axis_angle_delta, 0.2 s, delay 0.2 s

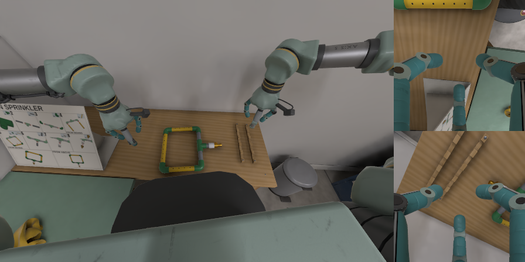R 432 -287 200, 0 0 -100, 8 100 0, 50, tips 0 -33 146, 29 16 146, -28 17 146. L 405 200 200, 1 -1 -100, -89 -45 0, 51, tips 0 33 146, 29 -17 147, -29 -17 146. Base. Head -7 53. Camera 100 -9 601, 60 -7 -80, -12 -99 0

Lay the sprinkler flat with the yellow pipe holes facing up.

right position: 0.0 0.1 0.0; gripper: 5.0; thumb: 0.0 0.0 0.0; index: 0.0 0.0 0.0; middle: 0.0 0.0 0.0
left position: -0.8 6.1 3.0; rotation: 0.65 0.75 -0.07 0.3; gripper: 5.1; thumb: 0.0 0.0 0.0; index: 0.0 0.1 0.0; middle: 0.0 0.0 0.0
base: 0.0 0.0 0.0
head: -0.1 0.0
